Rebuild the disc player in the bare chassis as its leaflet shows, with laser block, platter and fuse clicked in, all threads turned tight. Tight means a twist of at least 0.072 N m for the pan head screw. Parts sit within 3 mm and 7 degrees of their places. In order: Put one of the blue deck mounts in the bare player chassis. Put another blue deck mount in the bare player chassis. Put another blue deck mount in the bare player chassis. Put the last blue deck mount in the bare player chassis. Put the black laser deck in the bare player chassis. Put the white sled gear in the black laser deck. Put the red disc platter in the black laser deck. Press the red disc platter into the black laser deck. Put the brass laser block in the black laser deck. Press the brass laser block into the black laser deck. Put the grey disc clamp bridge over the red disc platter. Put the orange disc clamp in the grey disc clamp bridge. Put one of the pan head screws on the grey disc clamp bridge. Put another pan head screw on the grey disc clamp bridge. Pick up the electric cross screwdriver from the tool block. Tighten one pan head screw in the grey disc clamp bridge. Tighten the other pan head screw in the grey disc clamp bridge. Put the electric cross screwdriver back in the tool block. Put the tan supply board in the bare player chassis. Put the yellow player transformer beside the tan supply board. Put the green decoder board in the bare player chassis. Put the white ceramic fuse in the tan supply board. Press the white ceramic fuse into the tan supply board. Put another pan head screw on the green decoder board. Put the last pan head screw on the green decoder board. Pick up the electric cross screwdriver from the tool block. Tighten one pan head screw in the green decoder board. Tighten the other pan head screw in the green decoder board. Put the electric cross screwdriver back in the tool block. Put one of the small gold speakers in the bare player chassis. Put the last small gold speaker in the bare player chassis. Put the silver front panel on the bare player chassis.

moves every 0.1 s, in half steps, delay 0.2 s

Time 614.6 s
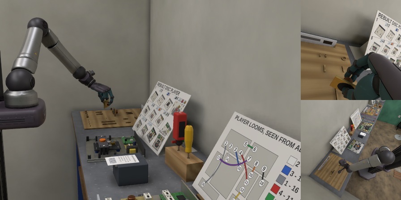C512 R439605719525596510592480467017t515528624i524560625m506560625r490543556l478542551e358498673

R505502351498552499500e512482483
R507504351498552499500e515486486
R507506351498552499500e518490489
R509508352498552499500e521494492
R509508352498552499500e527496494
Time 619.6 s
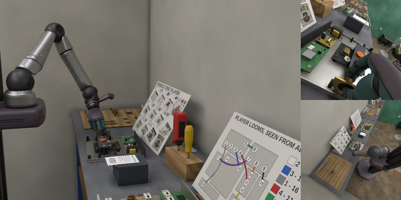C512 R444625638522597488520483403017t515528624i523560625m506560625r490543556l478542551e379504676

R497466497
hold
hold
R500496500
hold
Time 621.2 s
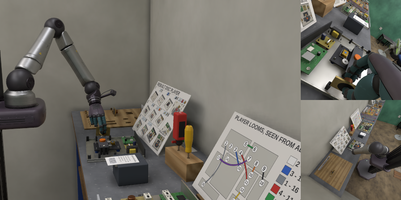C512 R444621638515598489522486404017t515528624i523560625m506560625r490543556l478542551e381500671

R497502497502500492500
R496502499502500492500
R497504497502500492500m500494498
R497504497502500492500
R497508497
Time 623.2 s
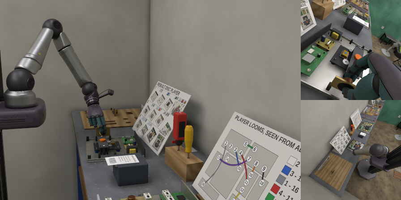C512 R444619638522597491521486403017t515528624i523560625m507560625r490543556l478542551e378499672

hold
hold
R499498497498500508500
R501500498495502515500
R501504498497502516500m499493497
R503508499
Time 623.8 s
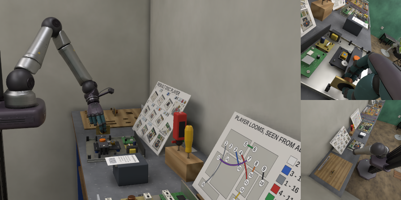C512 R444619638519598489521485403017t515528624i523560625m507560625r490543556l478542551e379498670

R499510497
R499508497
R503506499
R504504499
R504502499501500498500
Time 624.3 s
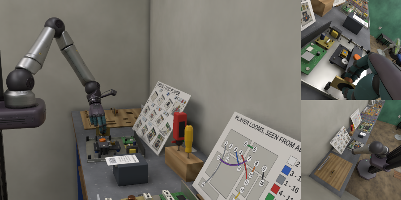C512 R444621638514598489521486403017t515528624i523560625m506560625r490543556l478542551e382499670

R501502498501500496500
R497502497500500492500
R497502497500500492500
R496502499500500492500
R496504499502500492500
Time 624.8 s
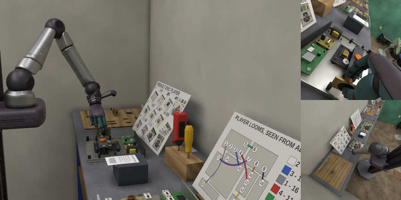C512 R444621638518598489521485403017t515528624i523560625m506560625r490543556l478542551e381500672

R495508496
R495514496501500496500
R495522496
R497526497501500498500
R497522497
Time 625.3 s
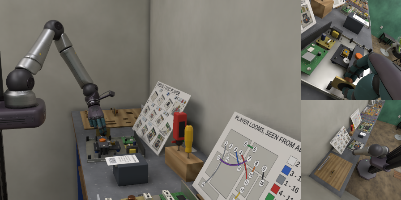C512 R444624638521597490520485403017t515528624i523560625m506560625r490543556l478542551e380503674

hold
hold
hold
R499504497t502512497i499493498m500495498
R499500497t500504499i500498499m500499499
Rt500499500i500501500m500501500
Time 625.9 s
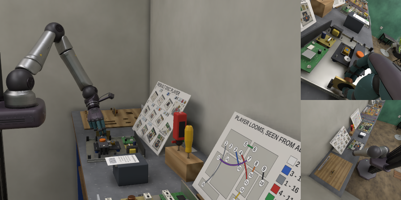C512 R444625638521597489520484403017t515528624i523560625m506560625r490543556l478542551e380505676

Rt500497500i500503500m500504500
Rt500495500i500505500m500506500
hold
R499500496t500500499
Rt500502500m500505501
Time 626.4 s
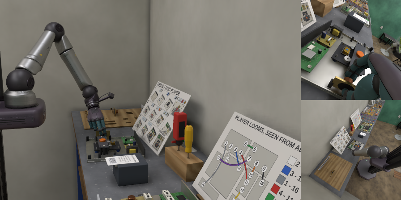C512 R444625638521597489520485403026t515523624i524566625m506562624r490543556l478542551e379504676

Rm500506501
hold
Rm500507502
hold
R500494494m500507502
R500482494m500508502
R498468493m500507502
R497454495e489460467
R499456497i500502500m500501500r500499502l500499501
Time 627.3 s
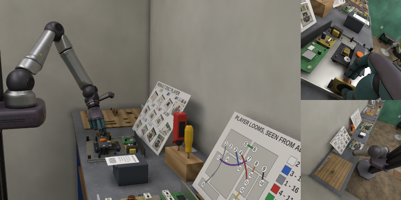C512 R444623638521597490520485403028t515525624i524566625m506570626r490543556l478542551e379503674

Rm500499499r500497503l501498505
Rm500498499r500499505l501499504
R499496497r500499503l501498504
Rr500500502l500499504
Rr500500502l500500504
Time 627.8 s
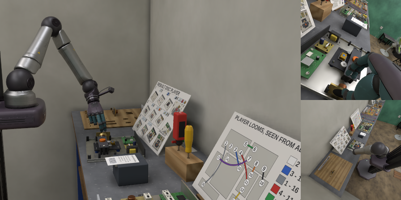C512 R444618637521597490520485403029t515525624i524568625m506569625r490541560l479540555e378498670

R498498499t500498500i500503500m500503500r500500502
R499488502500496500500r500500502
R503476509499492502500t500498500r500500502l501500501
R508464530499478502500i500501500r500500502
R512458554497462503500r500500502
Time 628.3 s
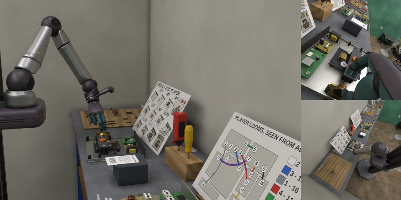C512 R444616638521597490522485404033t515523624i524571625m506571625r490541564l478539559e377497669

R514458588496448505500
R513460611494440505500
R511468631494438505500
R506476640494438505500r500499501
R505486646495442503500
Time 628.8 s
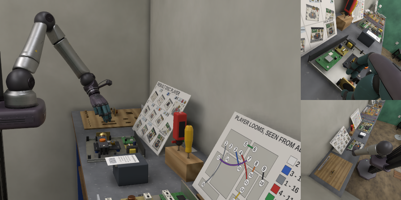C512 R447608659520598495556484419034t515523624i524571625m506572625r490541565l479539560e369492666

R502492647495444503500e486510512
R500498649495446503500e492516518
R497500650495446503500e497520522
R495504651496448501500e497526529
R494508653496450501500
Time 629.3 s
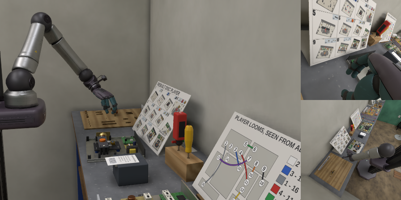C512 R448607686520598498581483444034t515523624i524571625m506572625r490540566l479539560e366494669

R494510653496452501500
R494510653496452501500
R494512653496452501500
R494512653496452499500
R494514653496452499500
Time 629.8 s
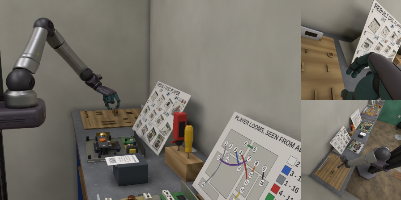C512 R447609721519598501596482479034t515523624i524571625m506572625r490540566l479539560e367501675

R494514653496454499500
R495516649496454499500
R497518644496454499500
R499522625499456497500
R499524602499462497500
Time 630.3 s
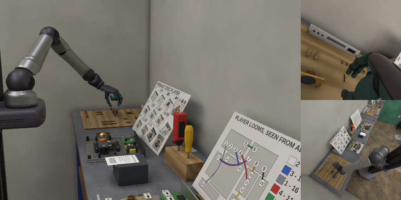C512 R446613752519598503597481512034t515523624i524571625m506572625r490540566l479539560e372512683

R500530567501474498500
R501534538
R500526515
hold
hold
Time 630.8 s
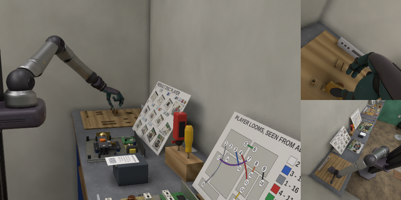C512 R446619764519598505595480525034t515523624i524571625m506572625r490540566l479539560e376522687

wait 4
R499498496
hold
hold
hold
R499502496499500502500
R500508494499500504500
R500518494
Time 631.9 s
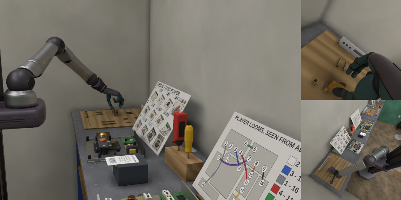C512 R446619764519598505595480525034t515523624i524571625m506572625r490540566l479539560e376523688

R499526496e511518505
R497530497e508522507
R497528497
R497520497
hold
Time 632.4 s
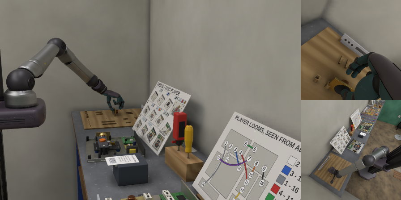C512 R446624763518598505595482526034t515523624i524571625m506572625r490540566l479539560e377525688

hold
hold
Rt500505500i500495500m500495500
hold
Ri500495500m500495500
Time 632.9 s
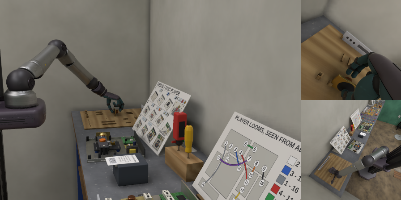C512 R446626763518598505595482526032t515523624i524570625m506570625r490540566l479539560e377526689

Rt500504500i500495500m500495500
Rt500504500i500495500m500495500
Rt500499500i500495500m500495500
Rt500501500i500499500m500499500
Rt501508498i499497499m500498499r500500499l500500499
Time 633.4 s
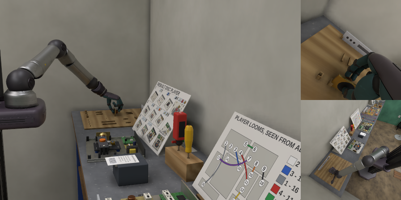C512 R446626763518598505595482526021t515527625i524563626m506563626r490540566l479539560e377526689

Rt501516496i499495498m500496498r500500497l500500497
Rt502519494i499492497m500493496
Rm500493497r500500497l501500497
Ri499492498m500492497r500500497
Rr500500497l501501498
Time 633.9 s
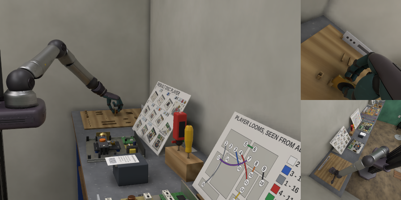C512 R446626763517598505595482526018t515529624i524562625m506562625r490540563l479539557e377526689

Rr500500497l500500498
Rr500500497l500500498
R499498497
Rm499493497r500501498l500501498
R499488497
R499470497
R501446498500496500500r499501499l500501499
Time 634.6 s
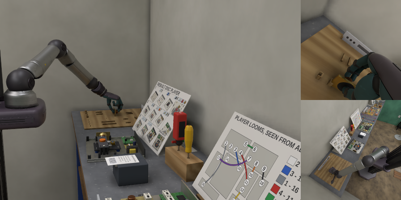C512 R446626763517598505595482526018t515529624i524561625m507562625r490540558l479540553e377526689

R503428497500492500500
R509410486500482500500
R515390471501470498500i498492497r500502499
R520378443501458498500
R521378414501452498500
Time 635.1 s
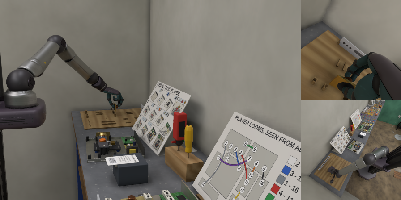C512 R447614763517598506593482531018t515529624i524562626m506562625r490541557l478541551e378515683

R517392386500450500500
R515408366500452500500
R511426352500454500500
R508440345502458501500
R506454340502460501500
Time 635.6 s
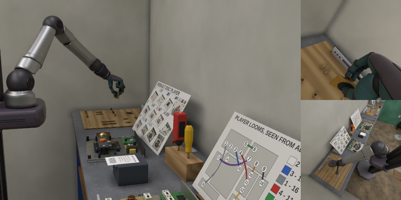C512 R451591741515598512576481562017t515529624i523562625m506562625r490543556l478541551e381490661

R504464340502462501500e537440356
R503472337500464500500
R501482335500464500500
R501490330499466502500
R502498327501466503500
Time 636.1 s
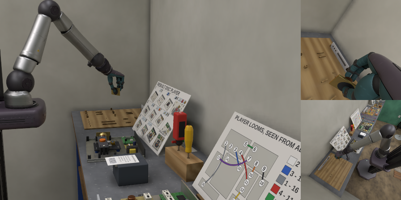C512 R452583709513598516557479579017t515529624i523562625m506562625r490543556l478541551e385478634

R502500327501466503500
R502504325499468502500
R504508325500468500500
R504514325499470502500
R504516325499470502500t501517495
